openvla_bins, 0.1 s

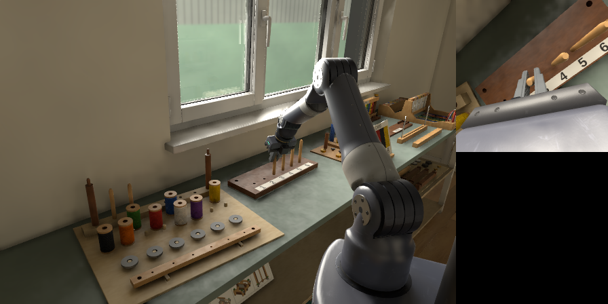R 189 26 1381, -17 64 74, 93 -13 33, 12. Base. Camera 649, 1 -92 -38

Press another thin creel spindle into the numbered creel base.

128 128 128 128 128 128 0 128 128 128
